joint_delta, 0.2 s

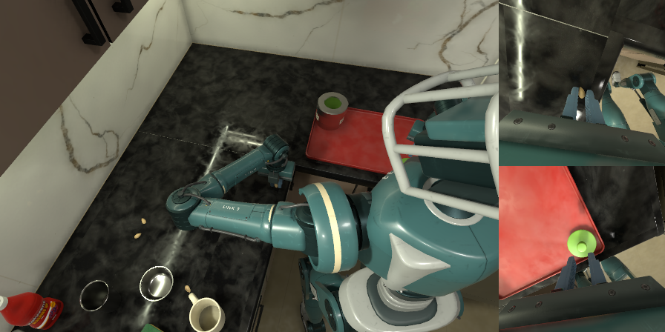R joints 112 55 -119 135 -89 73 -62, 316 -195 91, 0 0 -100, -65 -76 0, 24. L joints 61 67 -79 128 -108 83 -143, 337 256 12, 0 -1 -100, -39 -92 1, 15. Torso joints 396. Base. Camera -166 356 927, 54 -2 -84, -14 -99 -7

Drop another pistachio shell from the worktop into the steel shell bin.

L500503500504500500501499
